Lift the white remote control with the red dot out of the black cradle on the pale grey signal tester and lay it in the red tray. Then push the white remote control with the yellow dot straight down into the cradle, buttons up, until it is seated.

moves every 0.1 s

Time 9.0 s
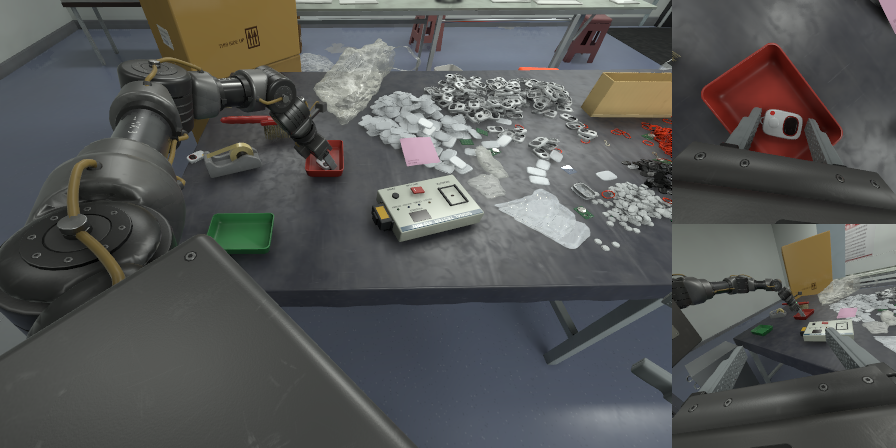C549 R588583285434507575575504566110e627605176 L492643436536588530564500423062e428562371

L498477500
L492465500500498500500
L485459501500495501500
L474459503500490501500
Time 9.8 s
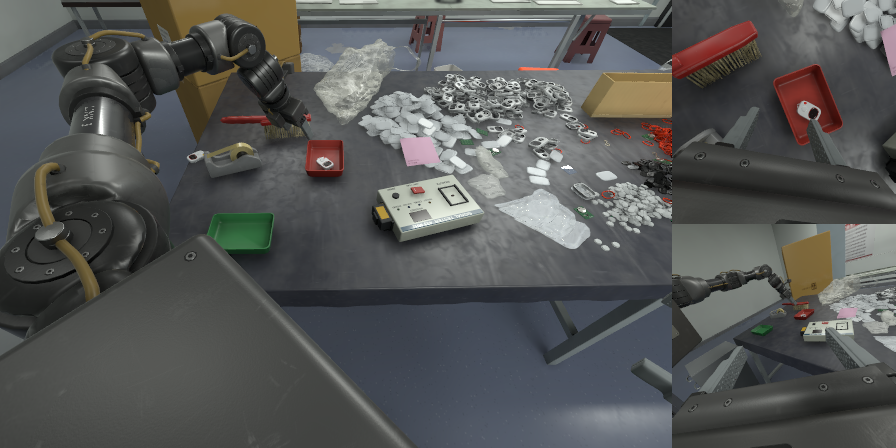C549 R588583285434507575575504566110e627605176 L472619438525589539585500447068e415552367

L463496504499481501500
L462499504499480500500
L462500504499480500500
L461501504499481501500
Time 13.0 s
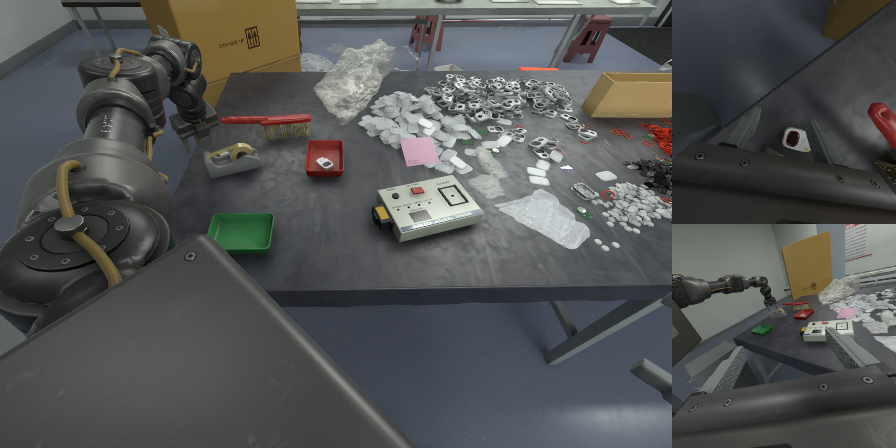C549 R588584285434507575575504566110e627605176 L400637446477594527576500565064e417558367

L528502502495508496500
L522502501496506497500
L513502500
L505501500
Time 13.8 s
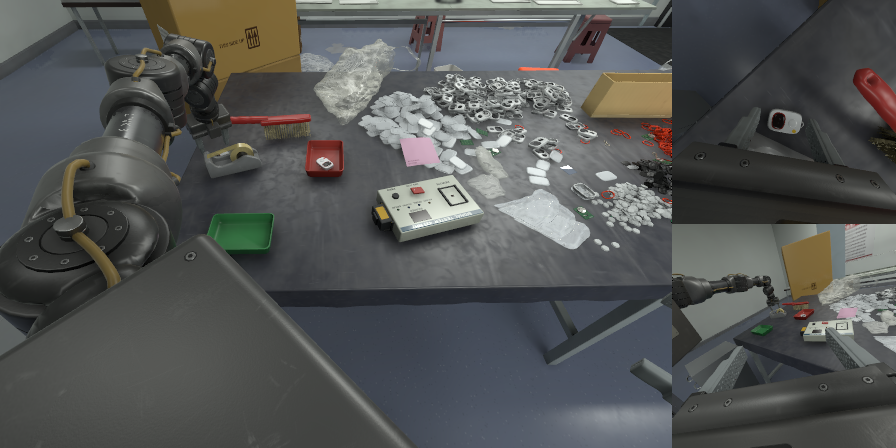C549 R588584285434507575575504566110e627605176 L408638446482595524580500560064e425559371

L505515500
L504513500
L503510500
L501506500
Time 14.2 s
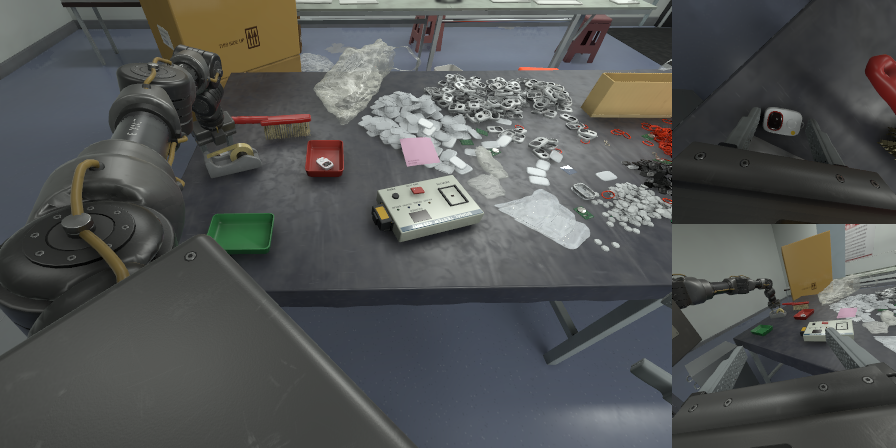C549 R588584285434507575575504566110e627605176 L410644446482595524580500560064e427563371

L500504500
hold
L500501500
hold
hold
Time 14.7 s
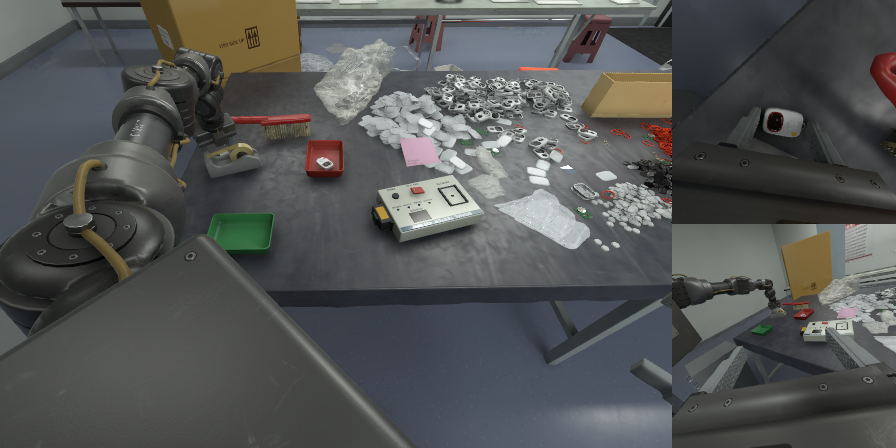C549 R588584285434507575575504566110e627605176 L410645446482595524580500560064e428564371

hold
L500500500500500500484
hold
hold
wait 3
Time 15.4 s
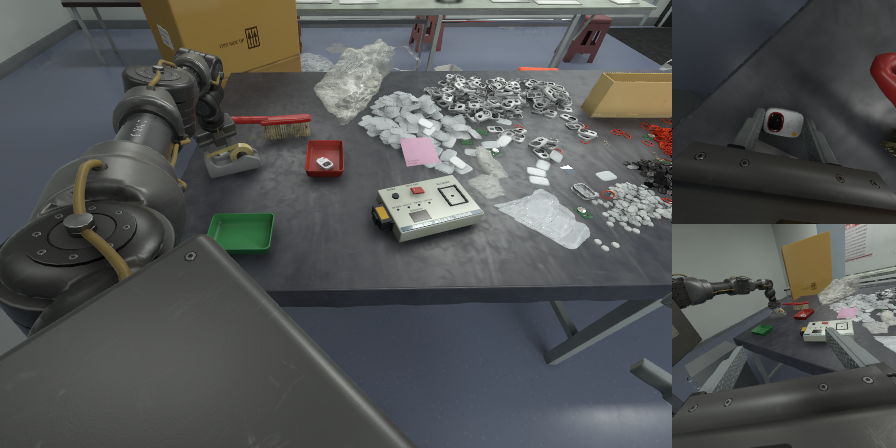C549 R588584285434507575575504566110e627605176 L410645446482595524580500560053e428564371

L500493500500500500494
L500483500
L500470499
L499458499
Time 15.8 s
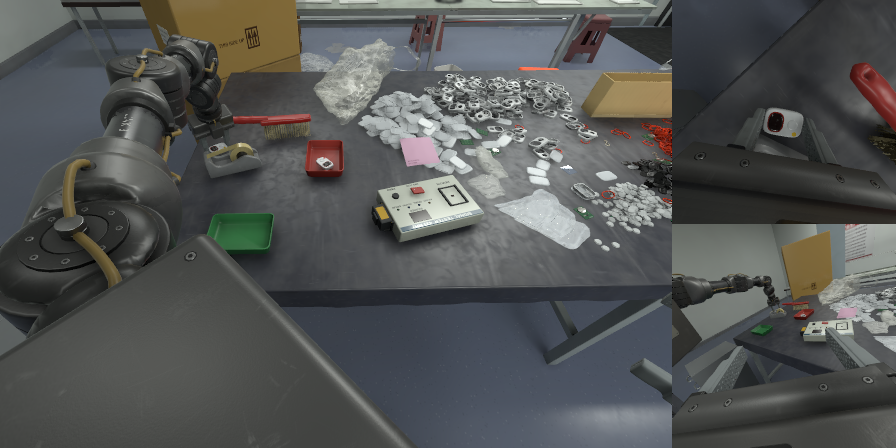C549 R588584285434507575575504566110e627605176 L410636446482595524580500560053e425560370

L507453497
L521455493499502500500
L535464489499505500500
L546475486500508500500
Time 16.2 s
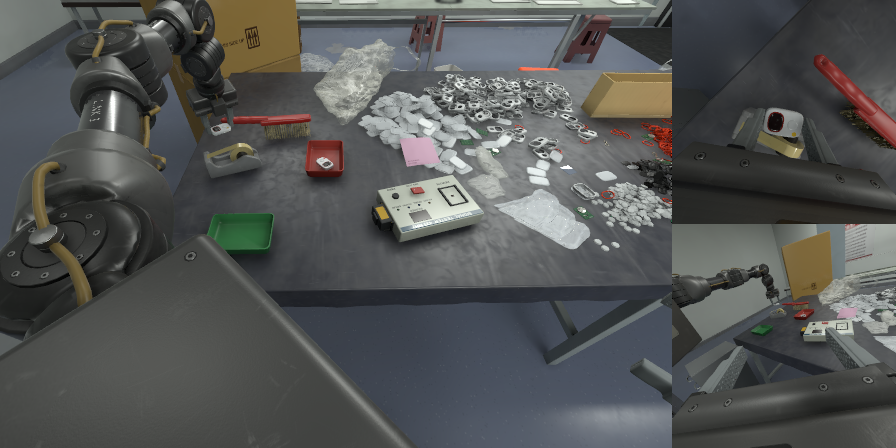C549 R588584285434507575575504566110e627605176 L418621444483595525582500557053e420550369

L552487484500511500500e492491495
L555495483500515500500e497489498
L555500483499518499500e500489499
L553501483499520499500e503493501
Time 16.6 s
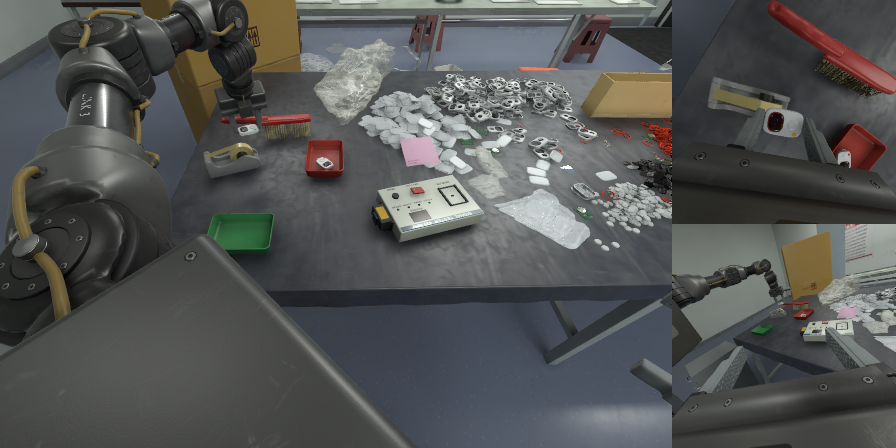C549 R588584285434507575575504566110e627605176 L439617438488595528592500540053e417547367

L551501484499520499500e506492502
L551501484499520500500e508492502
L550500484500520500500
L551500484500520500500
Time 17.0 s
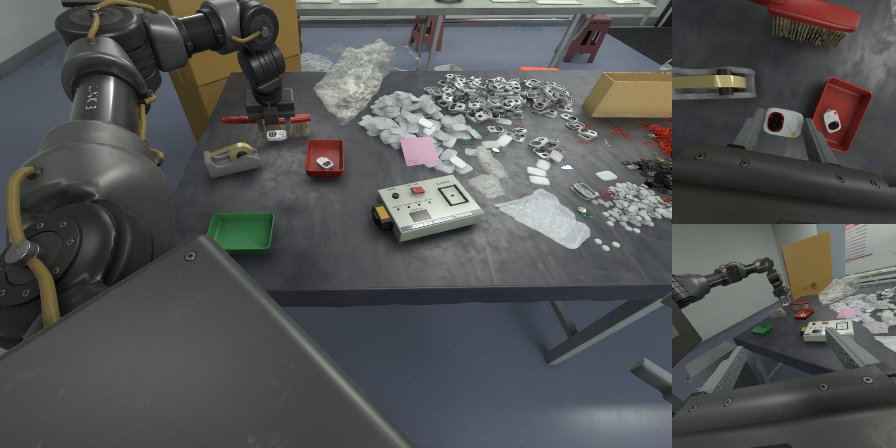C549 R588583285434507575575504566110e627605176 L463617430497595530600500508053e420544369

L551500484499520499500
L549500484499519499500
L549500485500519500500
L550500484500520500500
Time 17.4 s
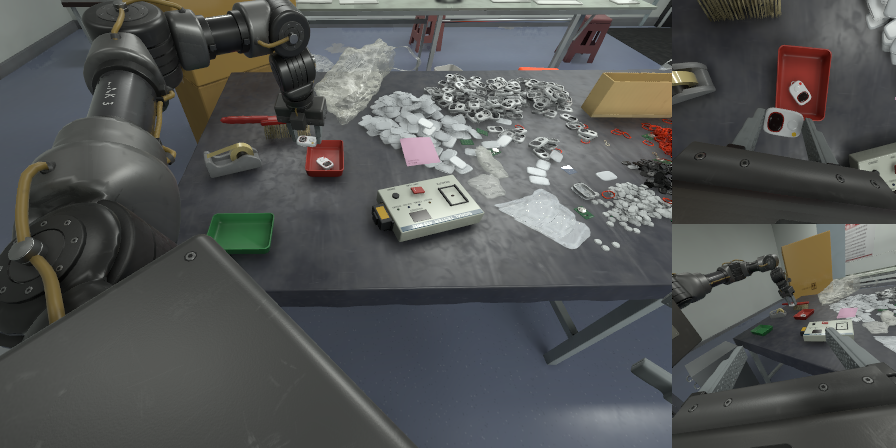C549 R588583285434507575575504566110e627605176 L483617424506595529598500480053e428543371

L550499484500520500500
L549499484500520499500e523494505
L549500484500520499500
L549500483500520500500
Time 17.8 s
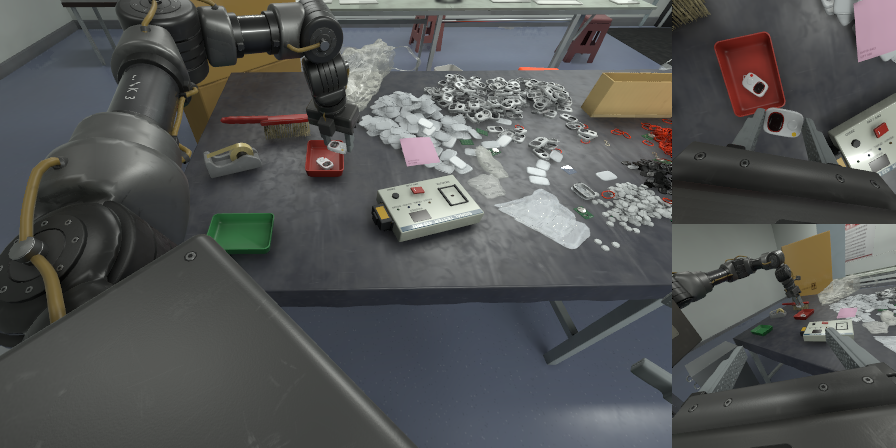C549 R588583285434507575575504566110e627605176 L501617418513595527590500456053e439541374

L549500483500519500500
L550499484500519499500
L549499484500520499500
L548499483500520500500
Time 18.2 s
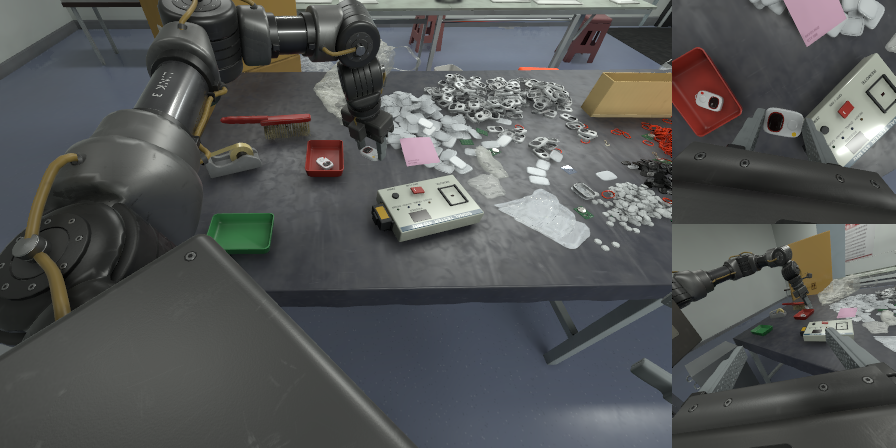C549 R588584285434507575575504566110e627605176 L524617410521595521572500430053e452541375

L548500483500519500500
L549500483500519500500
L550500483500519500500e540496496
L550499483500519499500e542495494
